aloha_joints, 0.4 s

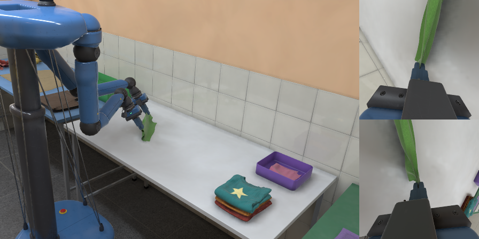R joints -22 -7 114 -30 -96 -23, 439 -189 88, 33 -40 -86, 53 -67 52, 2. L joints -20 25 71 17 -71 -124, 626 -46 77, 31 -40 -86, -54 68 -50, 2. Torso joints 699. Base. Camera -817 -1533 953, 70 59 -40, 66 -75 5
[-0.348, 0.438, 1.248, 0.289, -1.240, -2.158, 0.02, -0.385, -0.116, 1.994, -0.519, -1.684, -0.398, 0.02, 0.699, 0.000, 0.000, 0.000]

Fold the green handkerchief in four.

[-0.282, 0.295, 1.341, 0.394, -1.119, -2.270, 0.02, -0.576, -0.160, 1.902, -0.643, -1.645, -0.179, 0.01, 0.699, 0.000, 0.000, 0.000]
